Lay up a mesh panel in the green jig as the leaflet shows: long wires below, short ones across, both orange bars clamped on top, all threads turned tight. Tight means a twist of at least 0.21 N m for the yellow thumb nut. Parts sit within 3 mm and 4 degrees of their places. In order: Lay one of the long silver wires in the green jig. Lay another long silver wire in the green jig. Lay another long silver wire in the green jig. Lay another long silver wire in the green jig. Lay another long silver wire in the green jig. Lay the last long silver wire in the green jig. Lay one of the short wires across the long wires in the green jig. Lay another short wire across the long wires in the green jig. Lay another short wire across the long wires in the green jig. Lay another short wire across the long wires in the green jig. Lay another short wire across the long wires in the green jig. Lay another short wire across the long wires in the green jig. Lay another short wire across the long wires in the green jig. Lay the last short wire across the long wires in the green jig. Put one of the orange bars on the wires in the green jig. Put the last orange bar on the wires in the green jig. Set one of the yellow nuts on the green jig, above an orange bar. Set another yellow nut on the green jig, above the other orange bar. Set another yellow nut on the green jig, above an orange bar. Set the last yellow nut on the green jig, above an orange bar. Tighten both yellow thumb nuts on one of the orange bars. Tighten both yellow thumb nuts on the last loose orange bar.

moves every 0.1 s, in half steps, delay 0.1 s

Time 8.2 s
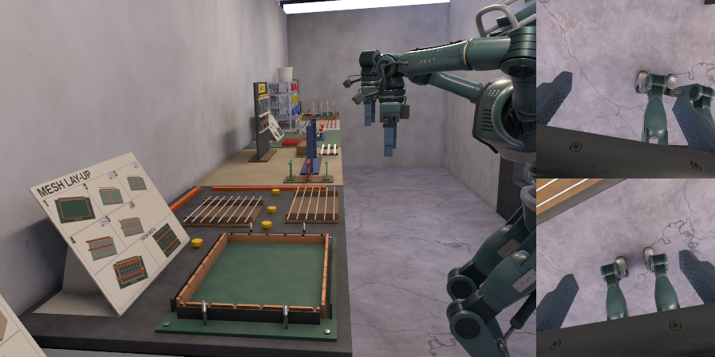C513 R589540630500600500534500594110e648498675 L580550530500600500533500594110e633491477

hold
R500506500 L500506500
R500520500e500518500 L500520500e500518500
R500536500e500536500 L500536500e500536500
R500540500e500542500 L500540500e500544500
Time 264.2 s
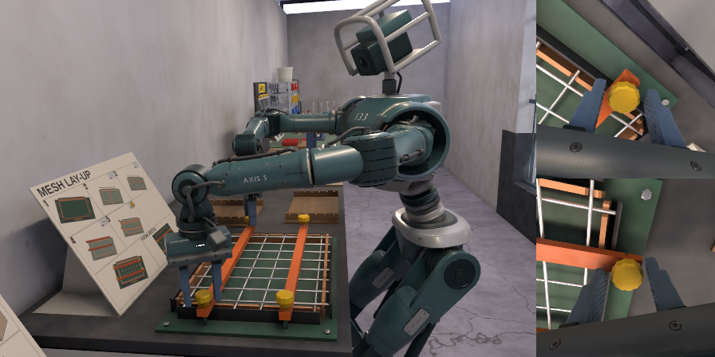C513 R484596537500600500455500590043e499534611 L468597427500600500413500450043e543533427

R500500500500390500500 L500500500502388500500
R500500500500396500500 L500500500502396499500
R500500500500434500500 L500500500500434498500
hold
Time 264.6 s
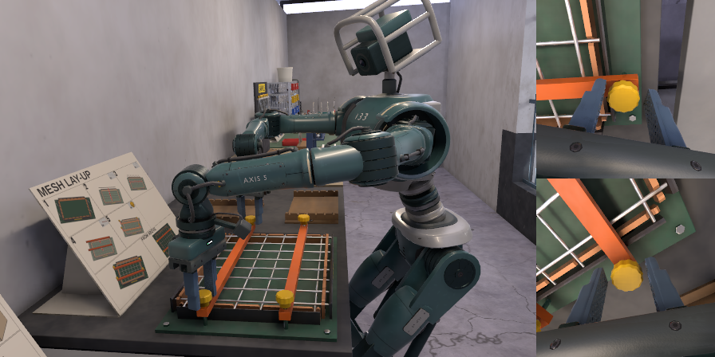C513 R484596537500600500409500541043e499535611 L468597427500600500465500406043e542533427

hold
R500500500500500500500
R500500500500500500460 L500500500500500500460
R500500500500500500460 L500500500500500500460
R500500500500500500460 L500500500500500500460
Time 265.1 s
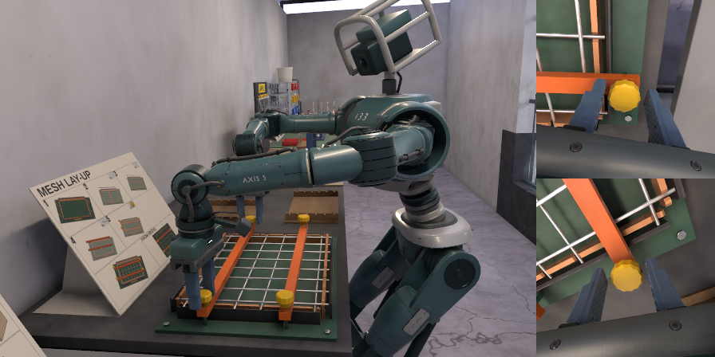C513 R484596537500600500408500539036e499535611 L468597427500600500466500406039e542533427

L500500498500500500466
Le502492500
hold
R502500500500524500500 L499500496500522502500
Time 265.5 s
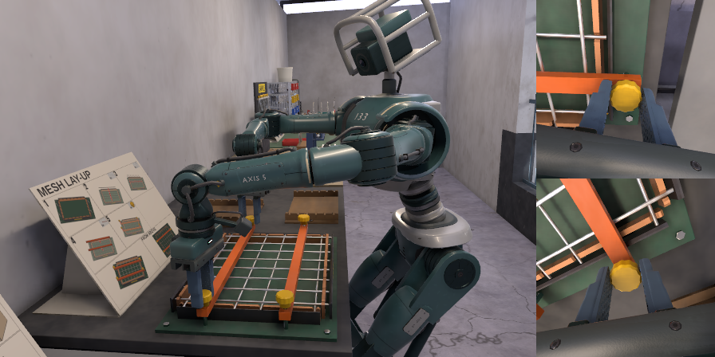C513 R484596538500600500408500539031e499535611 L468597428501600500466500406031e542532427

R502500499500564500500 L499500496500564502500
R502502499500592500500 L499500496500592502500
R502502499500602500500e500490498 L499500496500602502500
R502502499500602500500 L499500496500602502500
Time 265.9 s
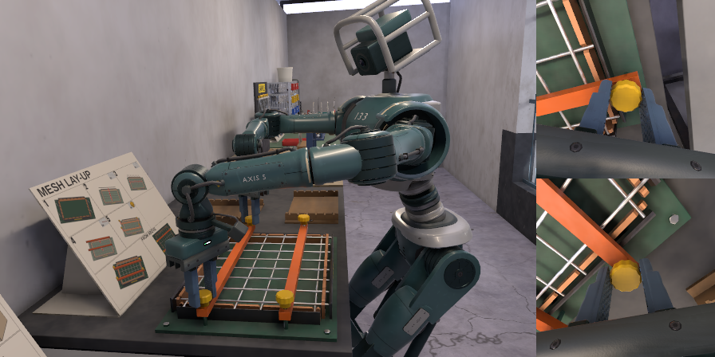C513 R484596538500600500438500578031e499534611 L468597428501600500426501433031e542533427

R502502499500602500500 L499500496500602502500e504500499
R502500499500604500500 L499500496500604502500
R502500499500604500500 L497500495499604504500
R502502499500604500500 L497500495499602504500e502498499
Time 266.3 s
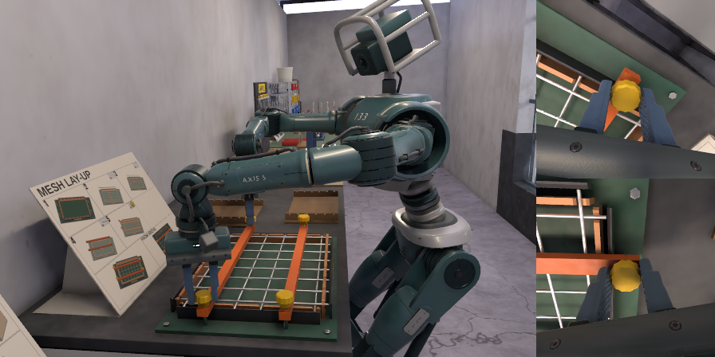C513 R484596538500600500509500600031e499533611 L468597428501600500400501503031e542534427

R503502497500602500500 L497500495499602504500
R503502497500604500500 L497500495499604504500
R503502497500604500500 L497500495499604504500
R503502497500602500500 L497500495499604504500e500500498
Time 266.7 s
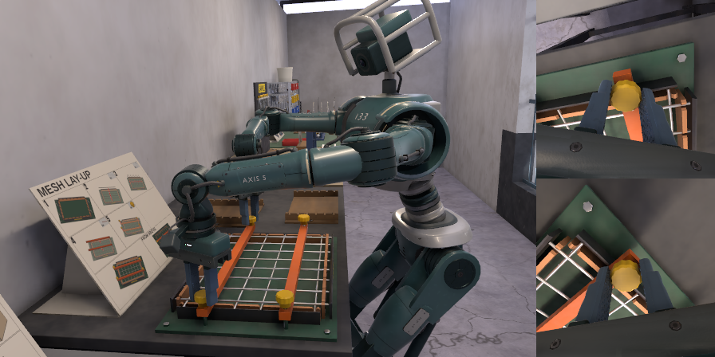C513 R484596538500600500576500565031e499533611 L468597428501600500430501571031e542534427

R503502497500602500500 L497500495501602502500
R503502497500604500500 L497500497501604502500
R501502496502604500500 L497500497500604502500e500498500
R501502496502604500500 L497500497501604502500
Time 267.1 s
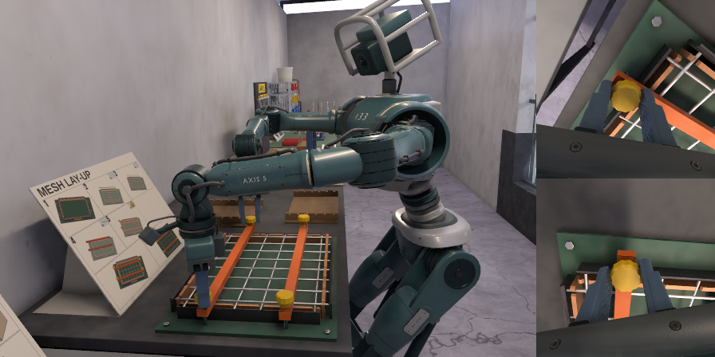C513 R484596538500600500600500505031e499532611 L468597428501600500488500599031e542534427

R501502496500604500500 L497500497501604502500
R501502496500602500500e501490496 L497500497501604502500
R501502496500604500500 L497500497500604502500e500498500
R501502496500606502500 L497500497500604502500
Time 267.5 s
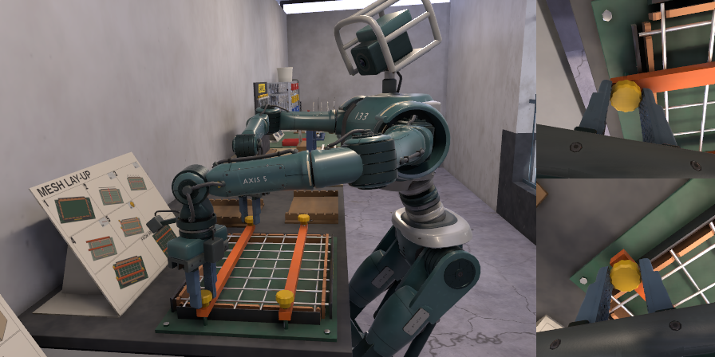C513 R484596538500600500570500428031e499530610 L468597428501600500568500574031e543534427

R499502496500604502500 L497500497500604502500
R499502498500604500500 L497500497500604502500
R499502498500604500500 L497500497500604502500e502496500
R499502498500606500500 L497500497500606502500
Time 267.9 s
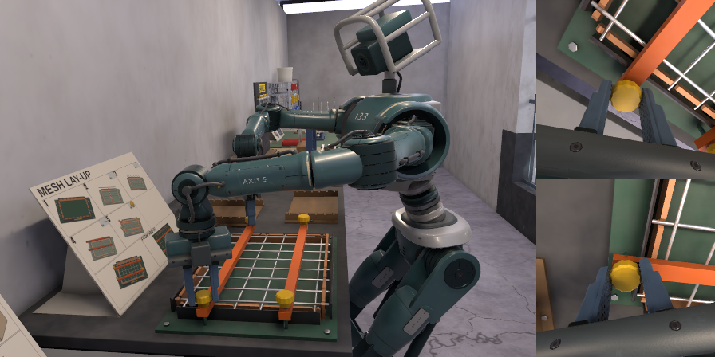C513 R484596538500600500500500400031e499529610 L468597428501600500600499507031e542534427

R500502498502604500500 L499500498500604502500
R500502498500582500500 L499500498500582502500
R500502498500542500500 L498500500500544502500
hold
